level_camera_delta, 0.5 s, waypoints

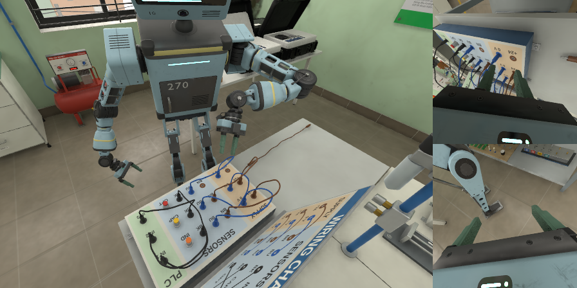R -478 1030 767, 68 73 -6, -15 5 -99, 110. L 61 565 558, -14 74 -66, 90 37 22, 41. Base. Camera 1512, 2 69 73, 100 -3 0

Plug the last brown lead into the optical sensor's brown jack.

R500500501500500500500 L537495527519458560500
